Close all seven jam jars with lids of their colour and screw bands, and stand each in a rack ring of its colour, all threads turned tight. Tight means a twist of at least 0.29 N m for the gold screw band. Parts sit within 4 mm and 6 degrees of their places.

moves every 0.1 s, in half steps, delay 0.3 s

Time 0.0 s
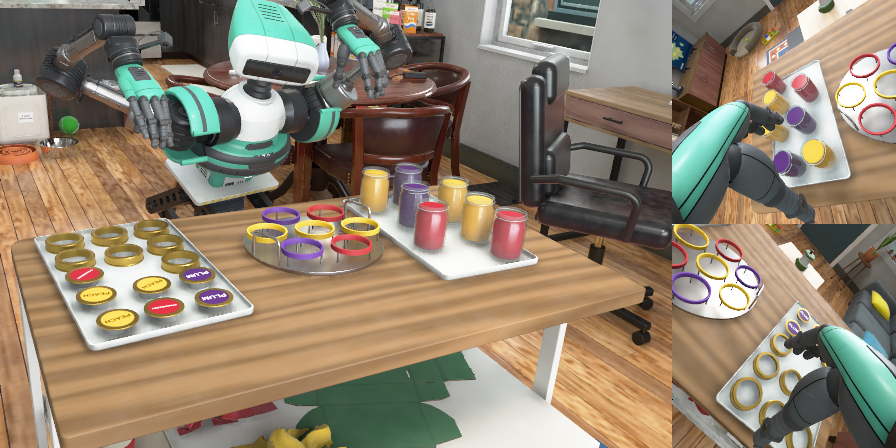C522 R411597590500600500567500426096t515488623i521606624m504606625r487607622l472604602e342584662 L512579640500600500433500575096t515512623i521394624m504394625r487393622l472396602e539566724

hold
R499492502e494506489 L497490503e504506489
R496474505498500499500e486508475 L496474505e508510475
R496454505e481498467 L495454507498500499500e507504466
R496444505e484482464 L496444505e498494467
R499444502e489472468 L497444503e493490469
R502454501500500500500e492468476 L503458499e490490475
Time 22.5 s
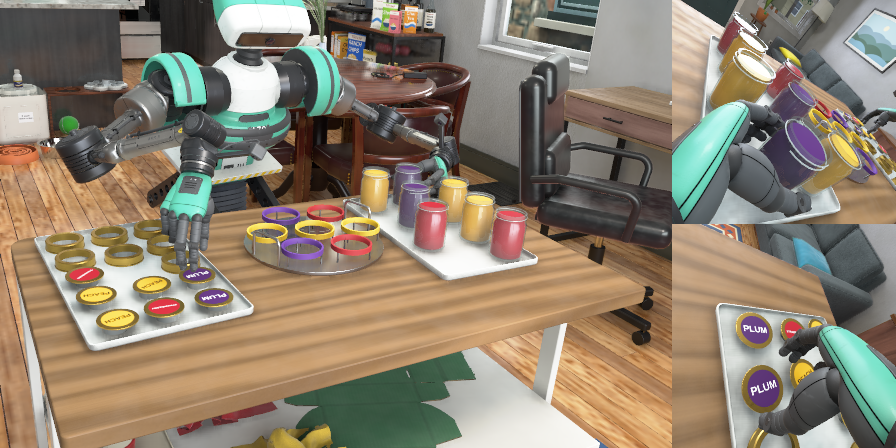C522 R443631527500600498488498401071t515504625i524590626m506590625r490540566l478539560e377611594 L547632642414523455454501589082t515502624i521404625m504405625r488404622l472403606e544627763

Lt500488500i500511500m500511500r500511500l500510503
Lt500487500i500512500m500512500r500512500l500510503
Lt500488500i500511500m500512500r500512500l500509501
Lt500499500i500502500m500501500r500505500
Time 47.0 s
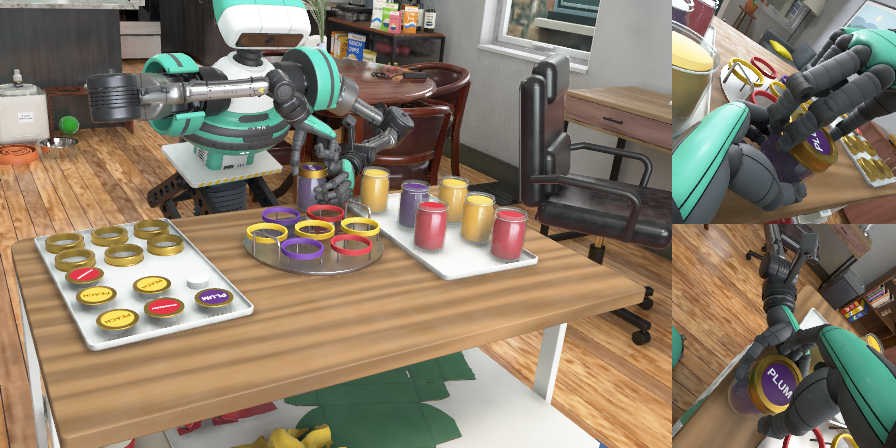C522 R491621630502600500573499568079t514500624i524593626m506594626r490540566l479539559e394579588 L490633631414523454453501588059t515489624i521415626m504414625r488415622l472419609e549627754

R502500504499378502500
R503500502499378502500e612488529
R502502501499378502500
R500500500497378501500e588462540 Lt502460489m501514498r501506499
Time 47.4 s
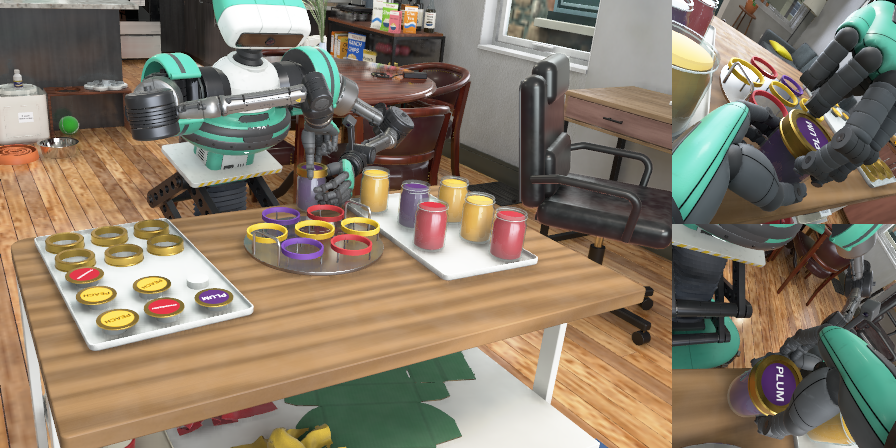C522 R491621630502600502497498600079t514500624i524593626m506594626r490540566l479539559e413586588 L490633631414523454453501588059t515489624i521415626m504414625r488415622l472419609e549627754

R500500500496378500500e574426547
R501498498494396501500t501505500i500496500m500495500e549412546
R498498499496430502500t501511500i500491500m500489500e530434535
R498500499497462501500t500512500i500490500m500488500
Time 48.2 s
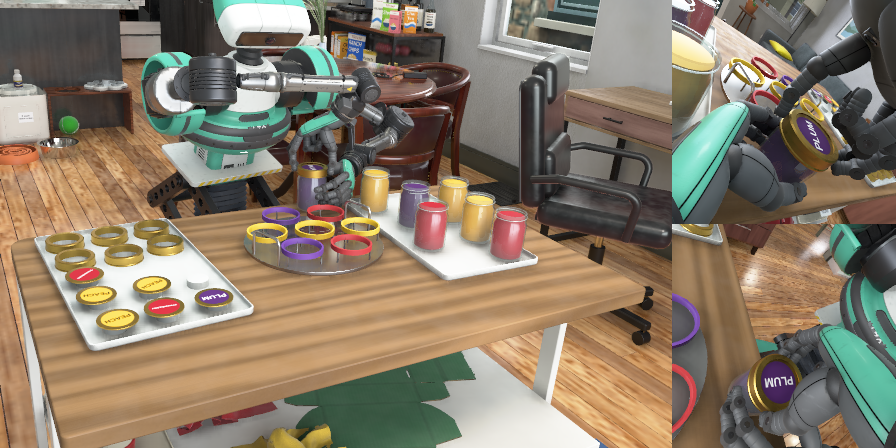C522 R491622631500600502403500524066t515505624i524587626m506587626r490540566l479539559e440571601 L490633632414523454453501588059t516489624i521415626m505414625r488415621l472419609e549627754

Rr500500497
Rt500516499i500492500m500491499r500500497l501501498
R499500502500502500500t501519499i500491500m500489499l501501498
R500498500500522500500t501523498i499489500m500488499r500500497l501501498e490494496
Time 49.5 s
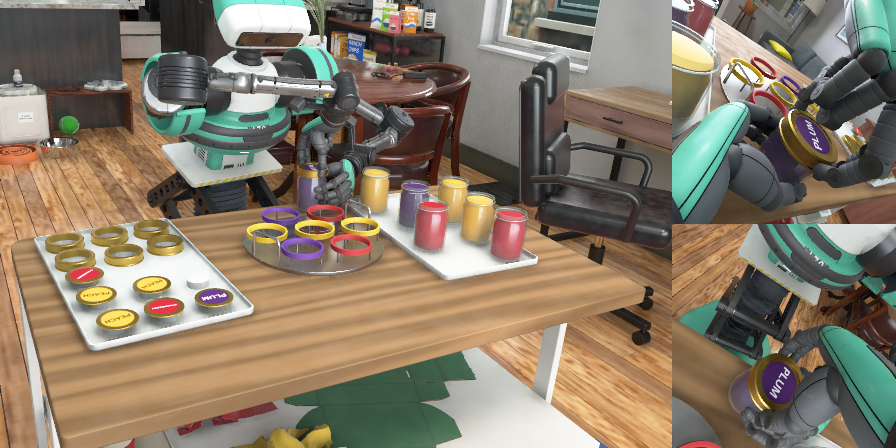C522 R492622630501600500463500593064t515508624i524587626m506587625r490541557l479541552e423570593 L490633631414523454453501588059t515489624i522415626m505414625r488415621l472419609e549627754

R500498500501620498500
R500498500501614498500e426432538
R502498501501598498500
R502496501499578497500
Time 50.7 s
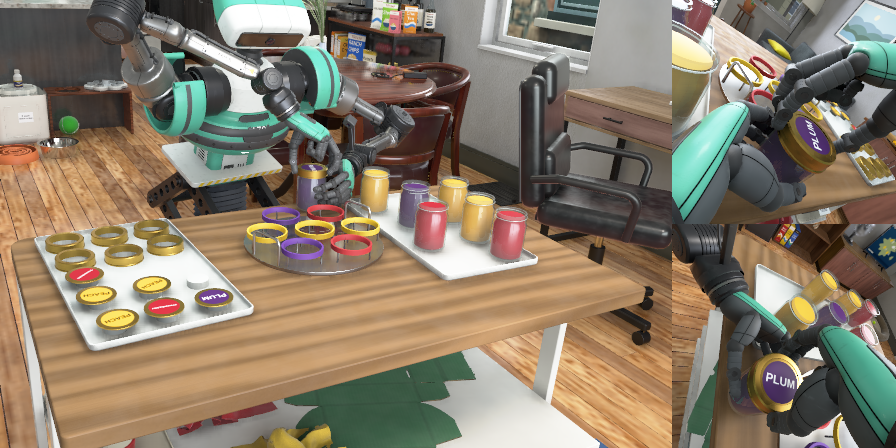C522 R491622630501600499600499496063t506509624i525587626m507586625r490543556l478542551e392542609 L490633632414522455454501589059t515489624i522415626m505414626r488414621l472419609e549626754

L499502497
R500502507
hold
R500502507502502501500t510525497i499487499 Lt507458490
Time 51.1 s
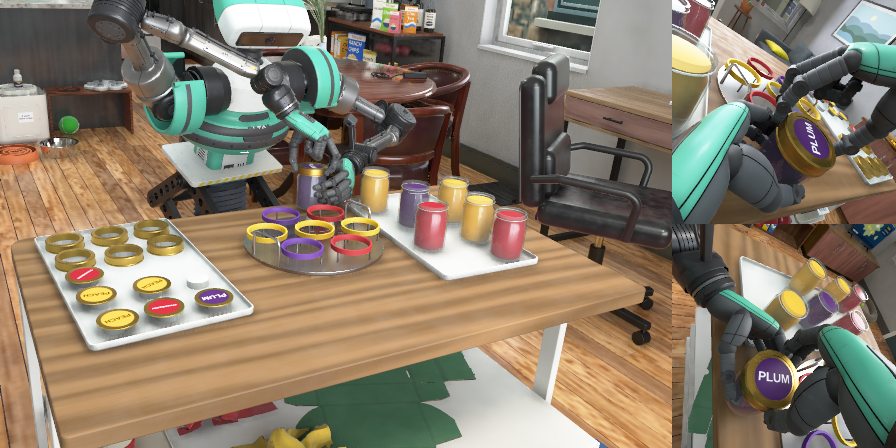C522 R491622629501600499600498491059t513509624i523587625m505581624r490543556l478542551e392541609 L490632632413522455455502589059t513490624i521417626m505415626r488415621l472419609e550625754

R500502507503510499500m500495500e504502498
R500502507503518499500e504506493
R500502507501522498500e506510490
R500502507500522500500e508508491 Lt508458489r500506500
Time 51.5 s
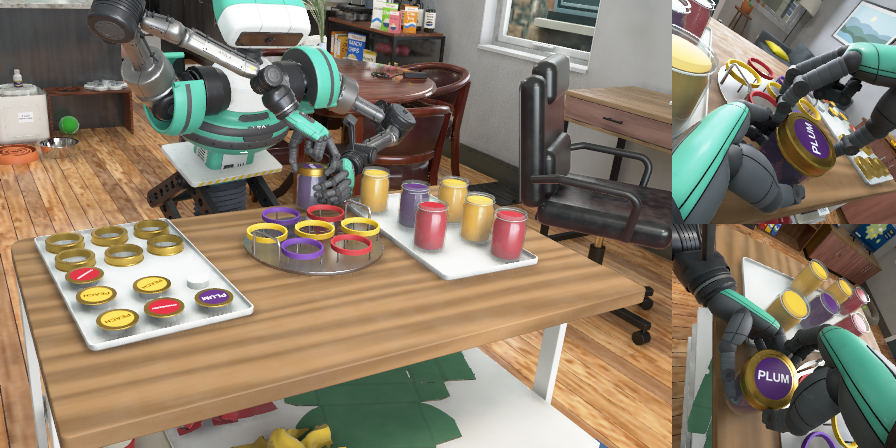C522 R491622629501600499600499491059t514509624i523587625m505581624r490543556l478542551e392541609 L490633632413522455454502589059t513490624i521417626m505415626r488415621l472419609e550625754

Rt515525497m500493499
hold
Rt519525497
hold
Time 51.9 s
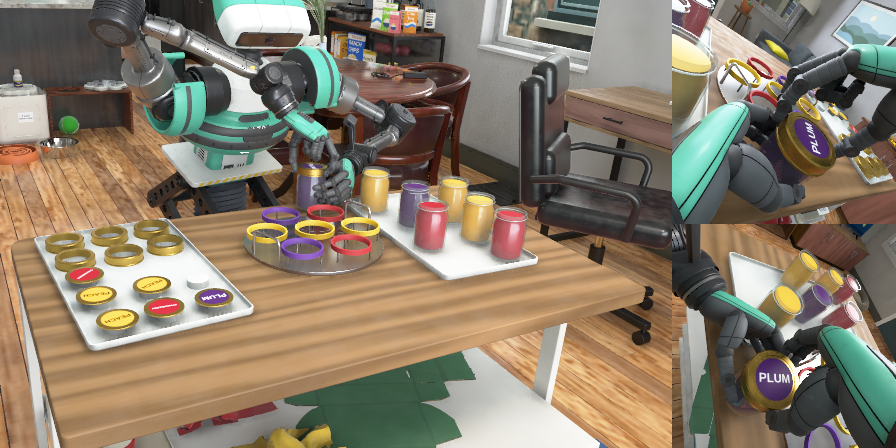C522 R491622630501600498598498479059t509510624i524586625m505582625r490543556l478542551e392543607 L490633632413522455455502589059t513490624i521417626m505415626r488415621l472419609e550625754

L500498500500500500500
R501502506503504499500t520526497i497487500 Lt509458489m499513497
hold
hold
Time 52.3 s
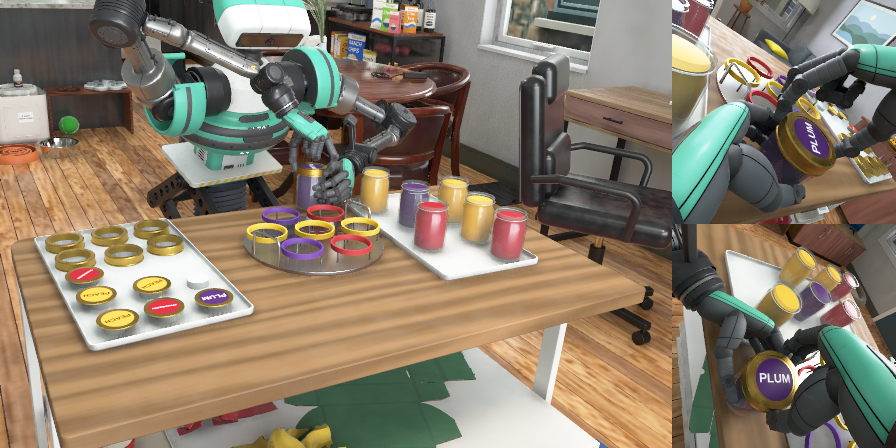C522 R491622630501600498597499478059t509510624i524586625m505582625r490543556l478542551e393543607 L490633632413522456455502589059t513490624i521417626m505415626r488415622l472419609e550625754

R501502503
Lt505478497i499511499m500507499r500503500
Lt500501500i500500501m500500501r501500500
L501500498i500499500m500499500r500499500l500499500
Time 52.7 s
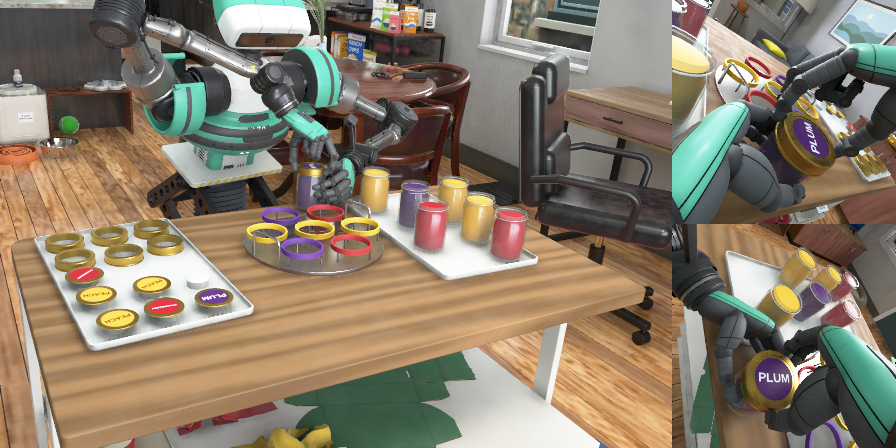C522 R491622630501600499597499478059t511510624i523587626m505582625r490543556l478542551e392543607 L490632632413522457456503590059t513490624i521417626m504415626r488415622l472419609e551623754

Lt500501500i500498500m500498500r500498500l500498500
Rt507524496i499485499m500495499 Lt500499500i500496500m500497500r500497500l500497500
Rt501523497m500496499 Lt501500500i500496500m500496500r500496500l500496500
Rt499523497i500484499m501496499 Lt501507500i500492500m500492500r500492500l501493500
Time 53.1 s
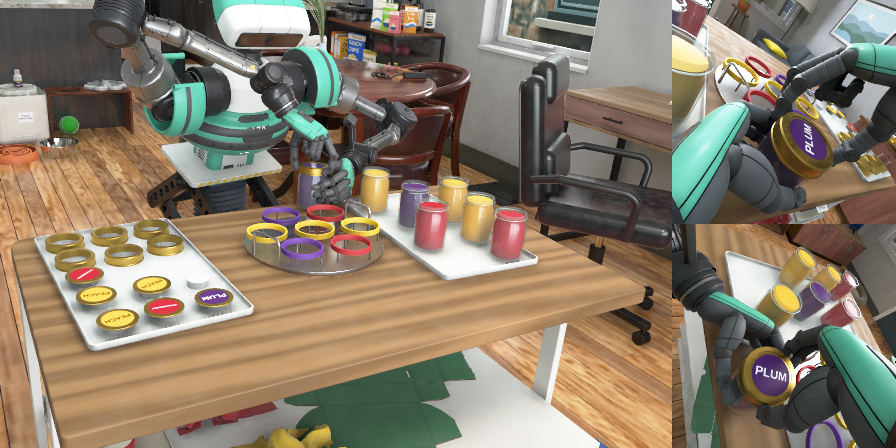C522 R491622630501600499597499477058t523511625i522588626m504580625r490543556l478542551e392543607 L489632632413522456456502590063t513494624i521417626m504415626r488414622l472419609e551624754

R501502503t498523497 Lt502506500m500494499r500494500l501493500
L500500500t502504500i500497499m500498499r500497500
Rt498523497 Lt501499500m500502499r500502500l500497499
R500498500 Lt500502501i500496500m500498500r499498500l499493497
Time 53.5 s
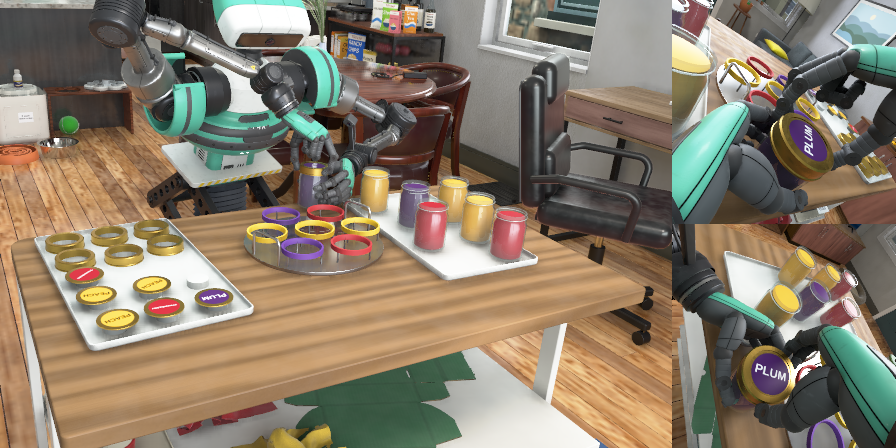C522 R491622630501600499597498476058t523511625i521588626m505580625r490543556l478542551e393543607 L490632632413522456455502589075t514498624i521410626m504408626r488408622l473411609e550624754

R499490502t498523497i500484499e496506495
R499474502e489514491 Li500497500
R502454501t497522497i500484499e484518488
R502440501e482524484 Lm500499500
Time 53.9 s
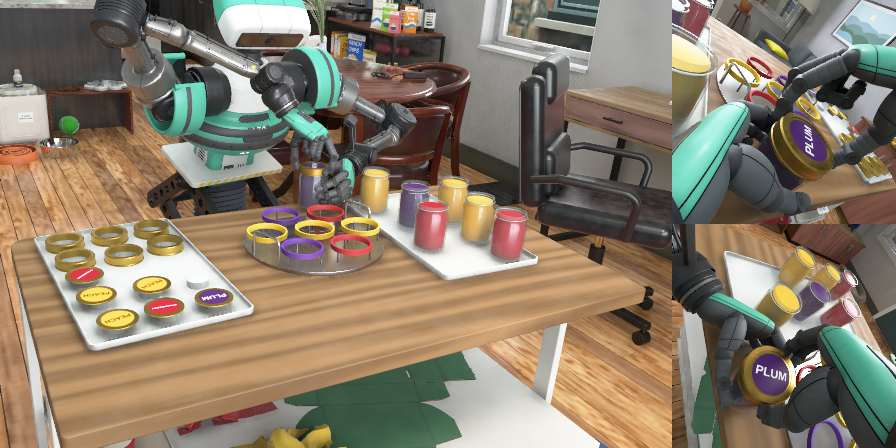C522 R491622630501600499597499476058t520511625i522589626m505581625r490543556l478542551e393543607 L490633632413522456455502589080t515501624i521406626m504407625r488406622l473407608e550625754

R500430500e484528480 Lt500499500
R500432493500504500500e489528481
R500438478500510500500e491522485
R499456457502522501500e495526482
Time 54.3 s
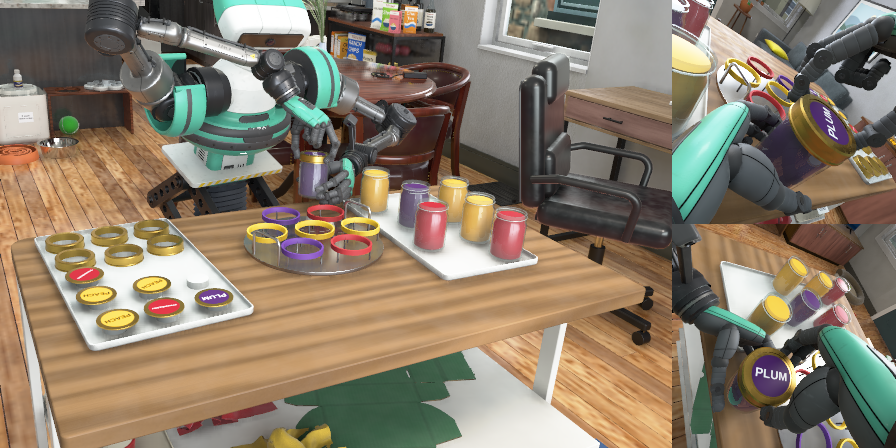C522 R491613630501600499597499476059t516511625i523588625m505582625r490543556l478542551e390546605 L490633632413522456455502589083t515503625i521405625m504405625r487404622l473407608e550625754

R497474430502536501500e496536476
R495492407502548501500e500548469
R493500391500556500500e502542475
R493504384500560500500e501522487 L498496499
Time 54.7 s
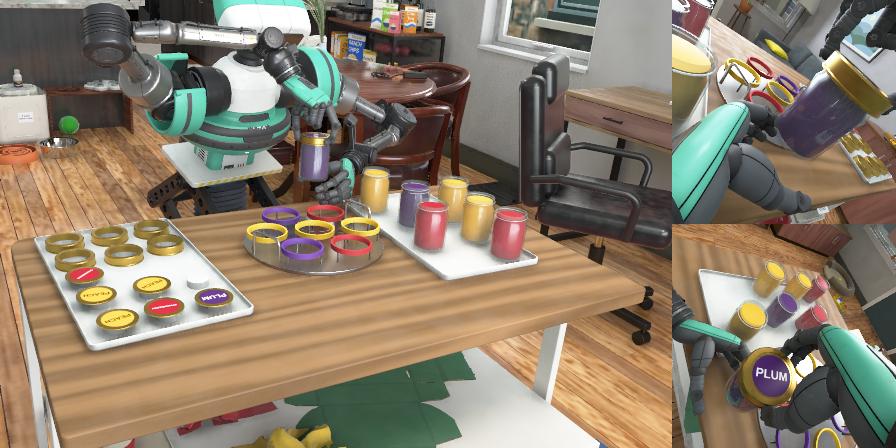C522 R491602624501600500594499466059t516511625i523588625m505582625r490543556l478542551e388552601 L490633632413522456455502589082t515502625i521404625m504404625r487404622l473407608e550625754

R491504383500562500500t500522497e503506495 L498492496502498501500
R493504384498562499500e511498498 L494472491
R494504382498562499500e518496497 L487444487502498501500
R494504382498560499500e525496497 L485418483
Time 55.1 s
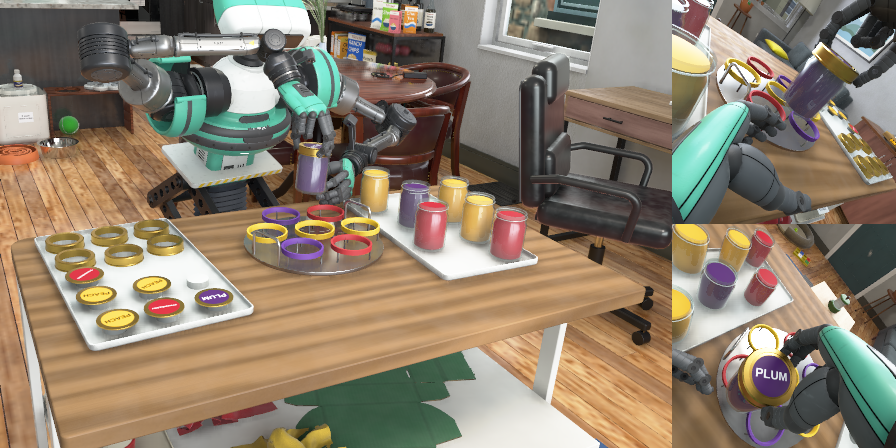C522 R489603602500600501574500433059t516511625i523588625m505582625r490543556l478542551e388559596 L490632632413522456455502589082t515502625i521404625m504404625r487404622l473407608e550625754

R493504381500560500500e533496497 L487402483
R492506386498560499500e540496497 L508406491500506500500
R493506391498558499500e544496497 L535424508502512501500
R496508412497546501500 L562450523502514501500e523430534
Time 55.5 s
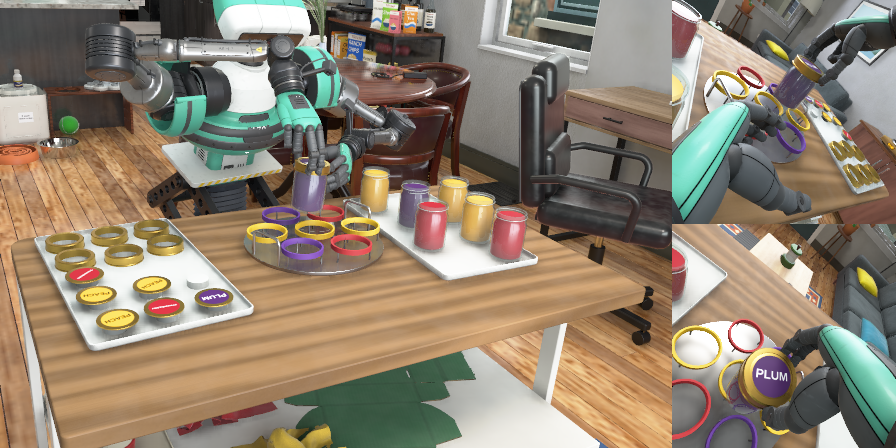C522 R488604579501600501539501408059t514511625i523588625m505582625r490543556l478542551e391559596 L487621629414523455454501589082t515502625i521404625m504404625r487404622l473407608e550628750

R499510442497530501500 L573472530499516502500e500470545
R500512467498518499500 L574486533499516502500e482510539
R498512477498512499500 L581490537501518503500e479520529
R498512489498508499500 L594488546501522503500
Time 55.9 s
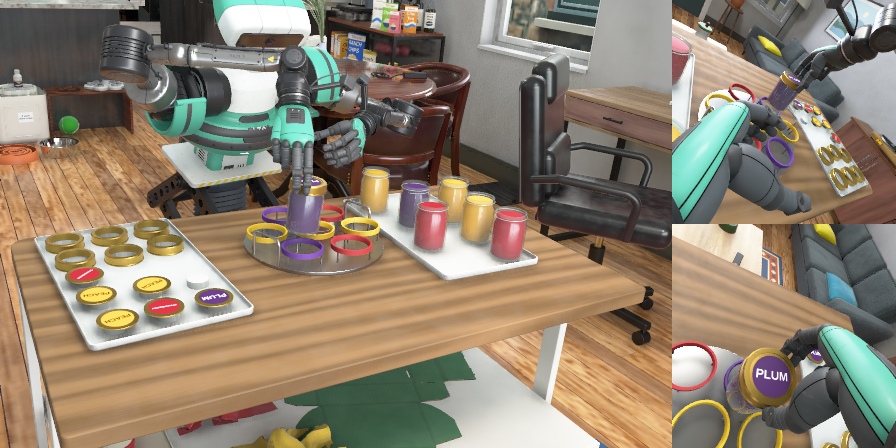C522 R487607558501600502504502400059t514511625i523588625m505582625r490543556l478542551e399559595 L495608631411523462461499592082t515502625i521404625m504404625r487404622l473407608e555619749

R499510497 L606490549499524502500
R502504501498500499500 L608496547499520502500
L596514535500508500500
L580542516502490501500
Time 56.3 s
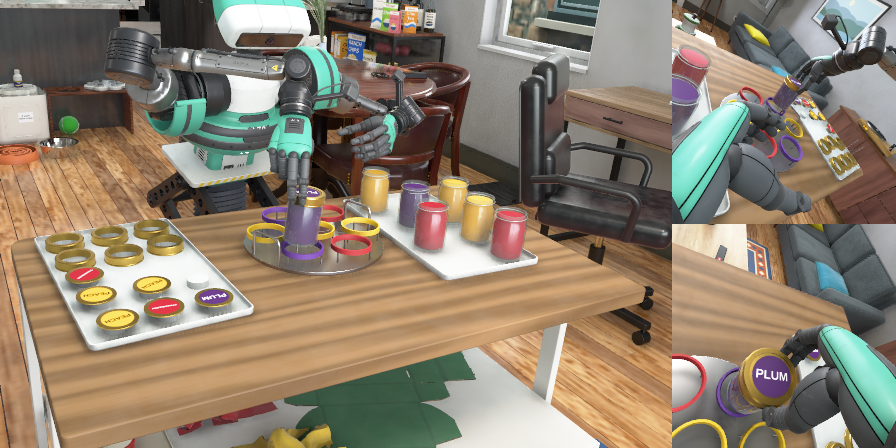C522 R486610554502600501496501400059t514511625i523588625m505582625r490543556l478542551e402560594 L513605639406523474473499596083t515502625i521404625m504404625r487404622l473407608e552620756

L559566497503472499500
L540582483503456499500
L526580478501454498500e479492544
L515562481501464498500
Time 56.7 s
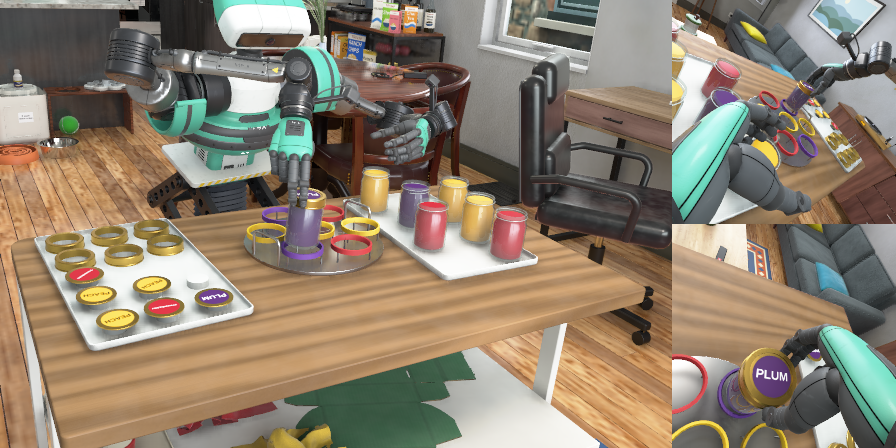C522 R487611554502600501497501400059t514511625i523588625m505582625r490543556l478542551e402561594 L531610644406522474473499596083t515502625i521404625m504404625r487404622l473407608e550623758

L508536488501478498500
L503514495
hold
hold
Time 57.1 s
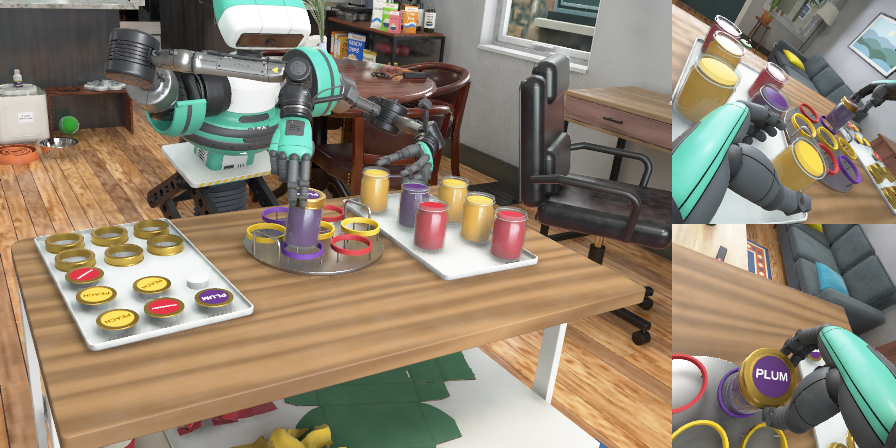C522 R487611554502600501497501400059t514511625i523588625m505582625r490543556l478542551e402561594 L537624639417523450448498586083t515502625i521404625m504404625r487404622l473407608e546622766

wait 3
R499494502 L497498501
hold
L499498502
hold
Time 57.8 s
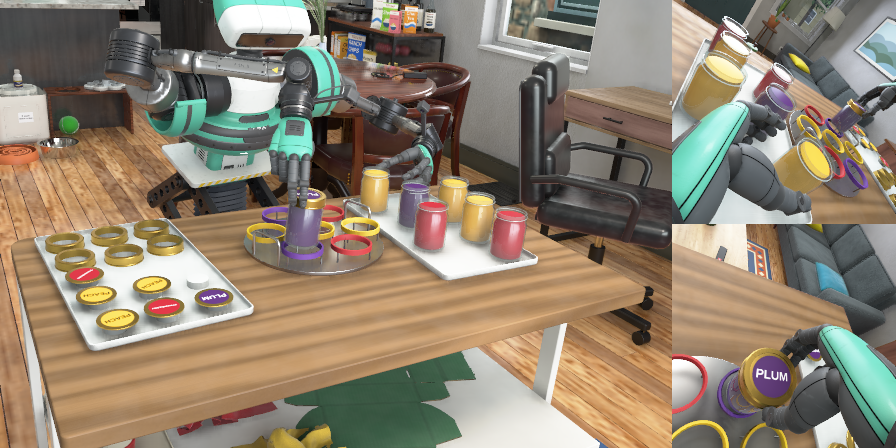C522 R487611554502600501497501400059t514511625i523588625m505582625r490543556l478542551e402561594 L537625638418523448446498584083t515502625i521404625m504404625r487404622l473407608e545622766

R499496502
hold
R496498502499500497500
R494500501499500490500
R490504501499500483500
R488506500499500483500
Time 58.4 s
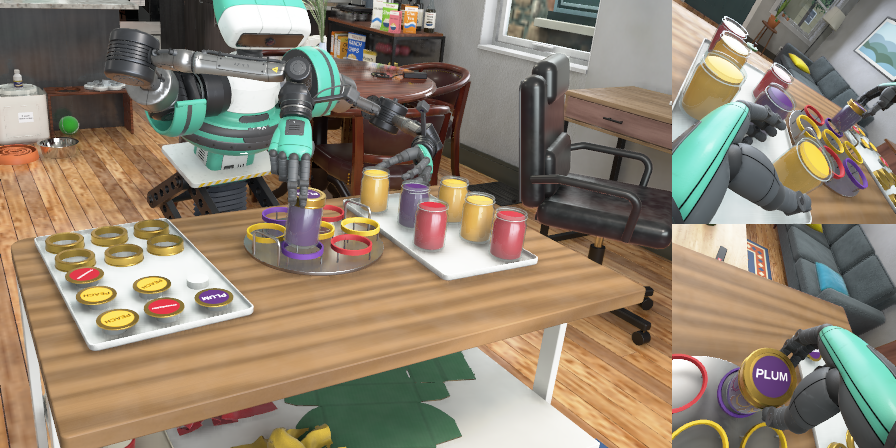C522 R487611554502600501497501400059t514511625i523588625m505582625r490543556l478542551e402561594 L537625638418523448446498584083t515502625i521404625m504404625r487404622l473407608e545622766

R493508500
R499506502t503522496m501493499
R501506503
R501508503
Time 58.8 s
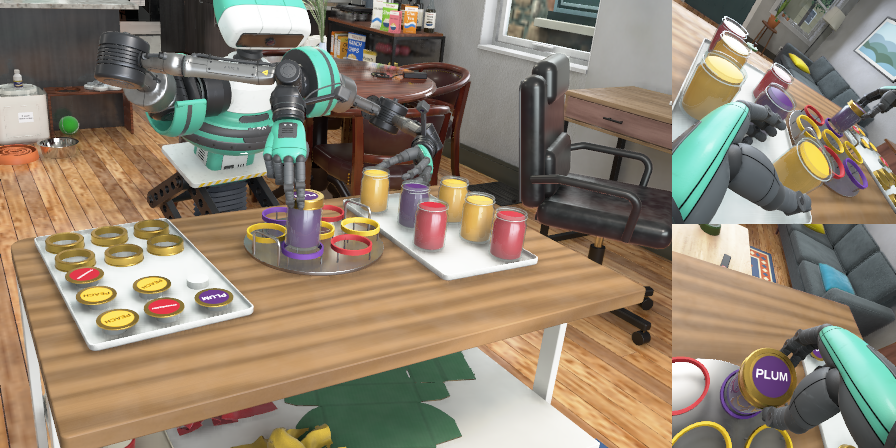C522 R485612554510599500497500400059t514511625i523588625m505582625r490543556l478542551e397563593 L537625638418523448446498584083t515502625i521404625m504404625r487404622l473407608e545622766

R497508501
R497508501
R499506502
R501506503
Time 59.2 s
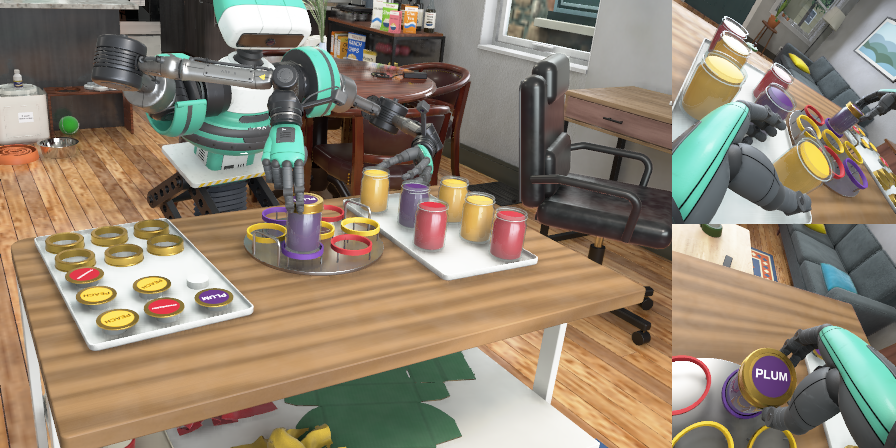C522 R485614554511599500497500400059t515511624i524588625m506582625r490543556l478542551e396564593 L537625638418523448446498584083t515502625i521404625m504404625r487404622l473407608e545622766

R500506500
R500508500
R499508502
R499508502
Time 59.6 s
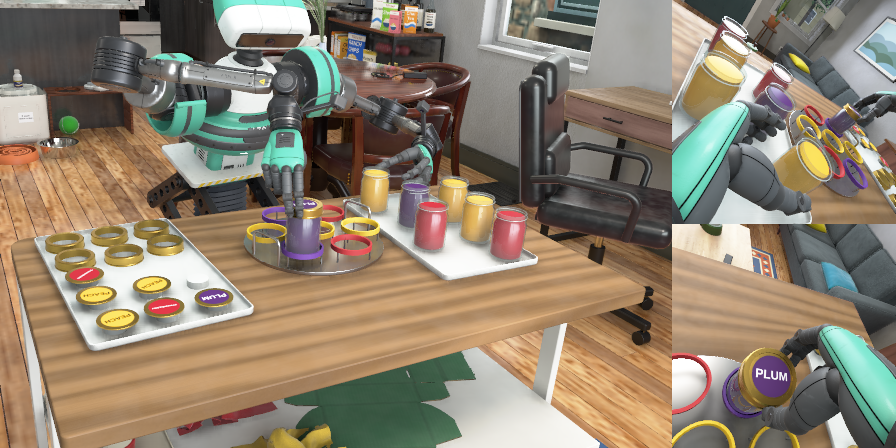C522 R485616554511599500497500400059t515511624i524588625m506582625r490543556l478542551e396565593 L537625638418523448446498584083t515502625i521404625m504404625r487404622l473407608e545622766

R499506502
R499508502
R499506502
R499506502
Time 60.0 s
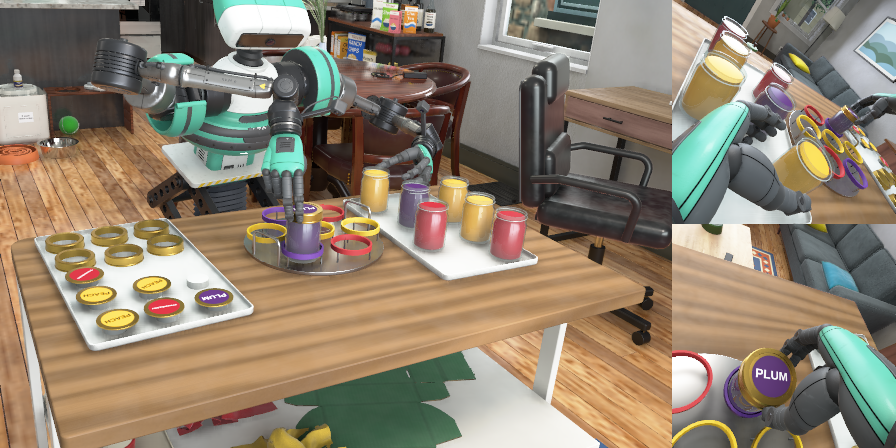C522 R485619554511599500497500400059t515511624i524588625m506582625r490543556l478542551e396565592 L537625638418523448446498584083t515502625i521404625m504404625r487404622l473407608e545622766

hold
hold
hold
R500502500t501514499i499491500m500496500
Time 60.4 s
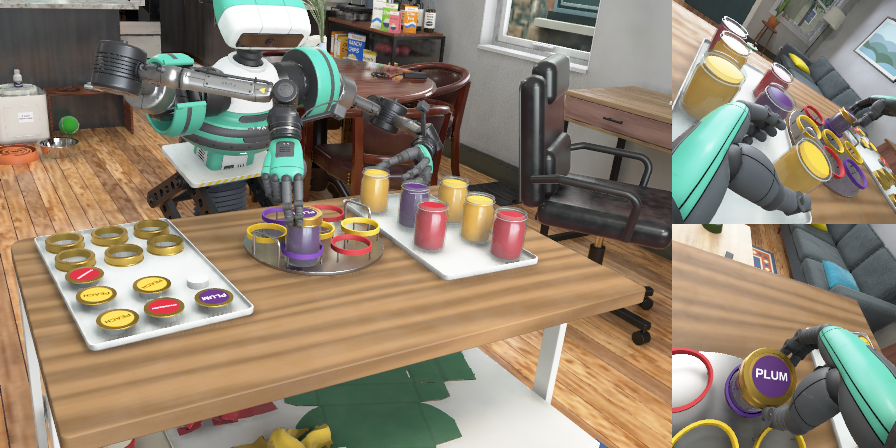C522 R485621554511599500497500400059t515511624i524588625m506582625r490543556l478542551e396566592 L537625638418523448446498584083t515502625i521404625m504404625r487404622l473407608e545622766

Rt500502500i500498500m500499500
Rt500499500i500501500m500501500
Rt500499500i500502500m500502500
Rt500499500i500502500m500502500
Rt500498500i500502500m500503500
Rt500491500i500507500m500508500r500498502l500498502
Rt500491500i500507500m500509500r500499504l500499503
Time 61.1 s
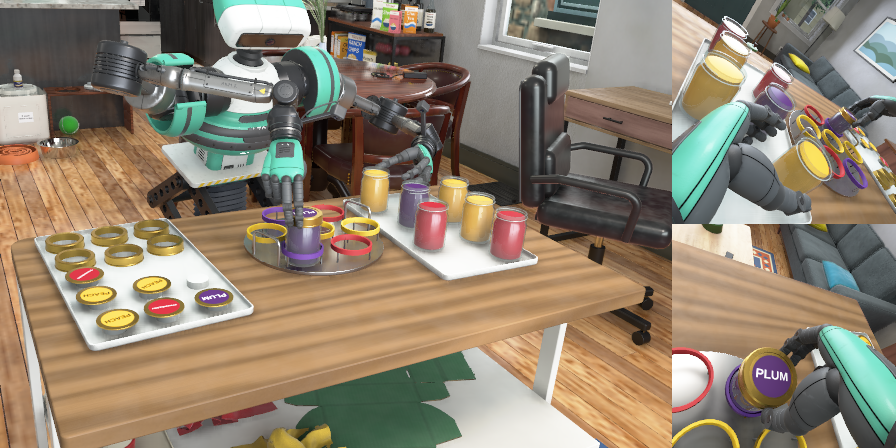C522 R485621554512599500497500400063t515509624i524590625m506584625r490543556l478542551e396566592 L537625638418523448446498584083t515502625i521404625m504404625r487404622l473407608e545622766

Ri500504500r500498507l500499504
Ri500499500l501497504
Ri500497500r500500504l501498504
Ri500497500r500500502l501499504
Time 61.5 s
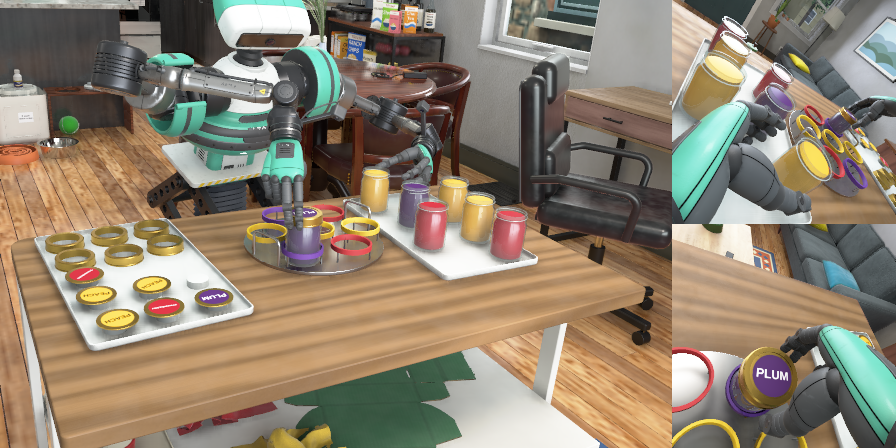C522 R485621554512599500497500400078t514501624i524597625m506592625r490542559l478541553e396566592 L537625638418523448446498584083t515502625i521404625m504404625r487404622l473407608e545622766

Rr500500502
hold
Rr500500502l500500501
Rr500499501
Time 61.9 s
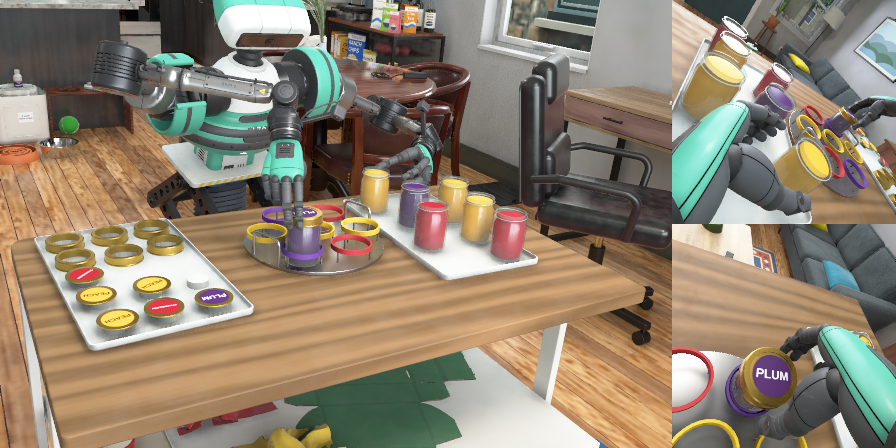C522 R485621554512599500497500400079t515499624i524594625m506593625r490541564l478539558e396566592 L537625638418523448446498584083t515502625i521404625m504404625r487404622l473407608e545622766

R498492499 L493502496
R497484498t500503500i500499500m500498500e498492503 L485508490498500499500
R485480490500502500500t501504500e490490505 L473516483
R468482480501504503500t501512501i500495500m500494500r500500499l501500499e478494505 L465524477498500499500
R443492463501506503500t500502500i500497500m500498500r500500501l501500500e458510502 L460528474498500499500
R419506448500506504500t500499500e444520502 L461528475
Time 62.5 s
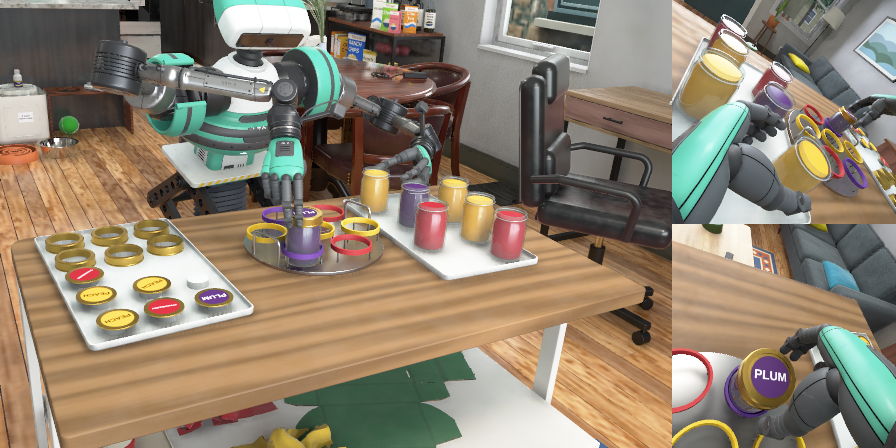C522 R485620554512599500497500400078t515500624i524594625m506593625r490540566l478539559e396566592 L536626637418523448446499584083t515502625i521404625m504404625r487404622l473407608e546622766

R402520438500508504500r500500501e435524506 L471522482
R396526432500508507500e436530507 L483512489i500502500m500501500r500501500l499503501
R395528431500508507500e438536508 L493506496t500494500i500507500m500507500r500507500l499508502
R394530432500508507500e440544509 Lt500489500i500512500m500512500r500512500l499513501
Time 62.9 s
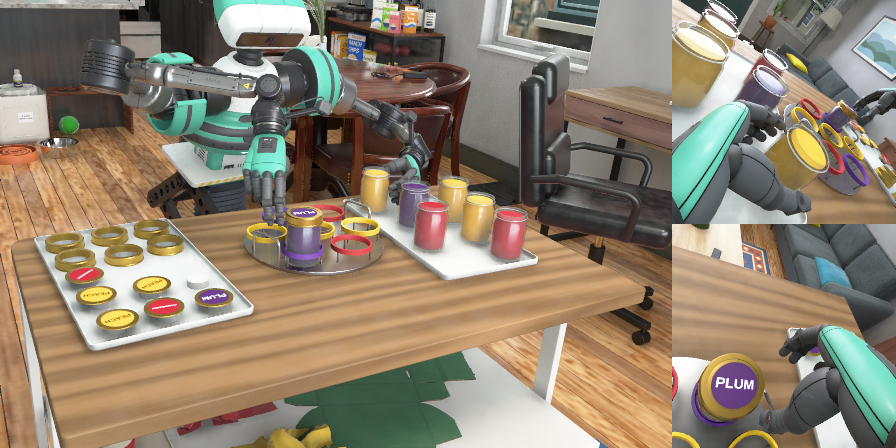C522 R475618548510600500493500400069t515505625i524590625m506590625r490540566l479539559e388567593 L529631633418523448447500584083t515502625i521404625m504404625r487404622l473407608e546626762

R394528432500510504500 Lt500490500i500512500m500512500r500512500
R394530432501510506500 Lt500490500i500512500m500512500r500512500
R400526434500510507500 Lt500499500i500501500m500501500r500505500l500495499
R407526441498508506500 Lt501481499i500507500m500502499r501501500l500497500
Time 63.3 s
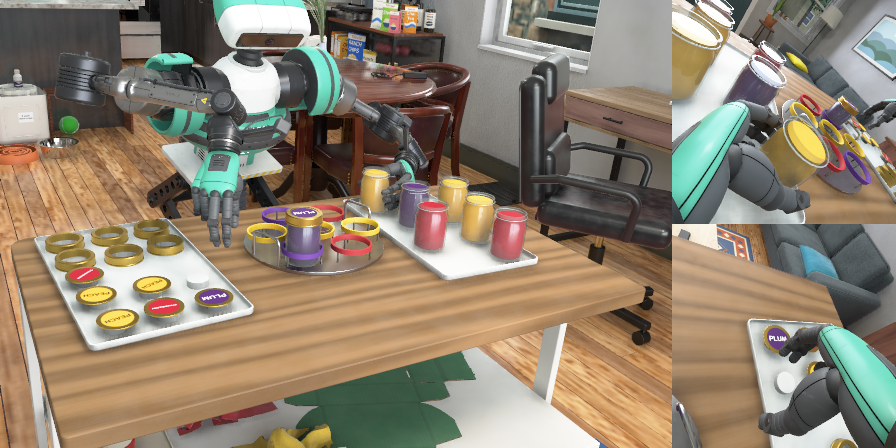C522 R454624534506600499488500401071t515503624i524590625m506590625r490540566l479539559e376574594 L526633631418523448446500584071t515497625i521411625m504411625r487411622l473417611e546627761

R429518455498506503500 Lt502464494i499513498m500505498r501503499
R451512469501504503500 Lt503457491i499519497m500509498r501504499l500502500
R477506483 Lt503460491
Lt503459490i500524496m501514498l500502500
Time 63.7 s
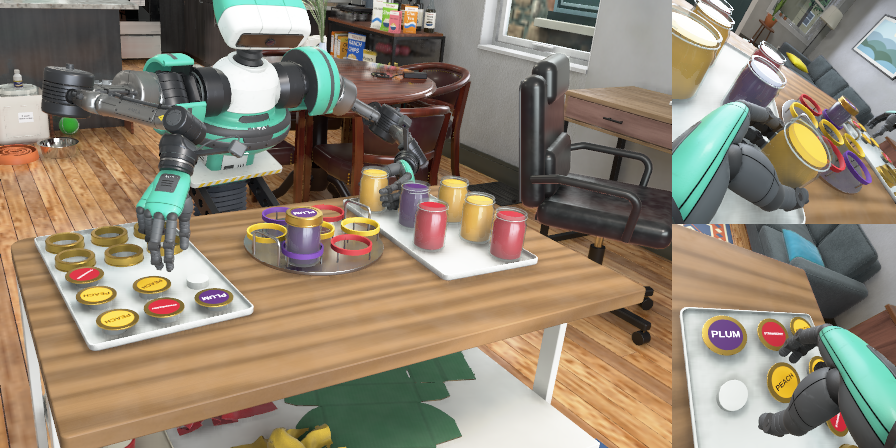C522 R433630520502600500481500402071t515503624i524590625m506590625r490540566l479539559e368580596 L526633631418523448446500584062t515494625i521417626m504416625r487418622l472417609e546627761

R500500500 Lt502459490l500502500
hold
Ll500502500
hold
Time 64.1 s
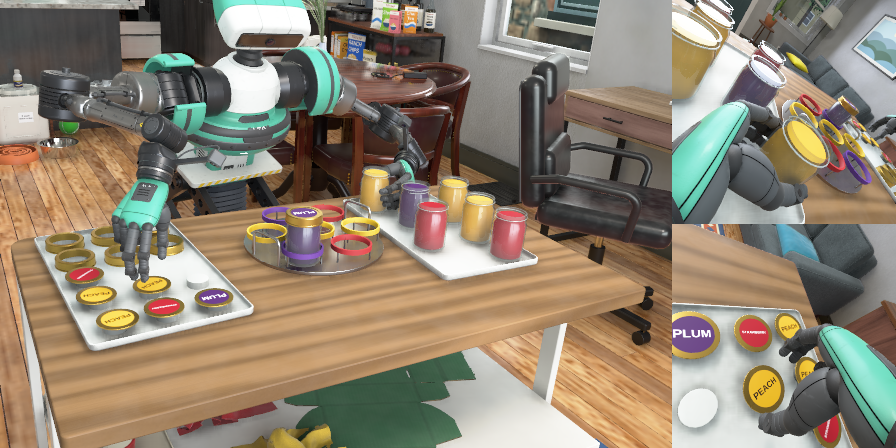C522 R427632516501600500480500402071t515503624i524590625m506590625r490540566l479539559e367582597 L526633631418523448446500584059t516491625i521417625m504416625r488416621l472419609e546627761

hold
Li499523497l500502500
hold
R500504500
R500510500e502496501 Lm500513498l501500500
R500520500
R500528500
R499534502
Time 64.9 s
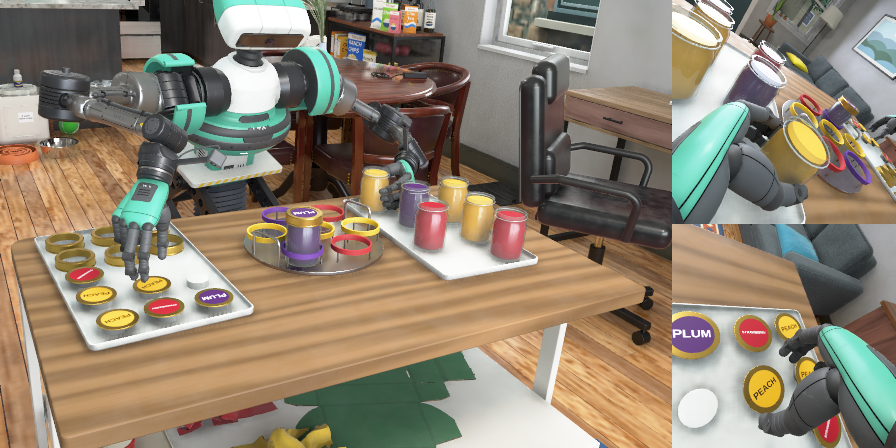C522 R427632516501600500480500402071t515503624i524590625m506590625r490540566l479539559e367582597 L526633631418523448446500584059t516491625i521417626m504416625r488417621l472422609e546627761

R499530502 Ll500502500
R500520500
R502512501
Lt501458489l500500501
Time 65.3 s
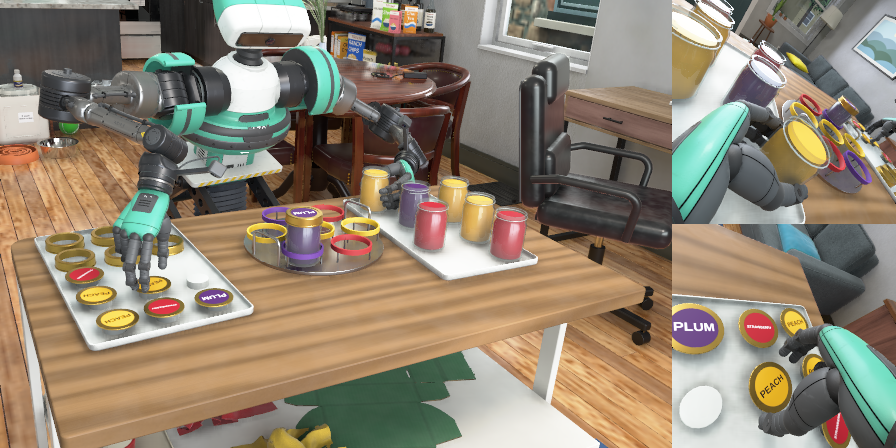C522 R427637516501600500480500402071t515503624i524590625m506590625r490540566l479539559e367582597 L526633631418523448446500584059t516491625i521417626m504416625r488417621l473421609e546627761

hold
Rt500502500i500499500m500498500 Ll500501500
Rt500505500i500495500m500495500 Ll500499500
hold
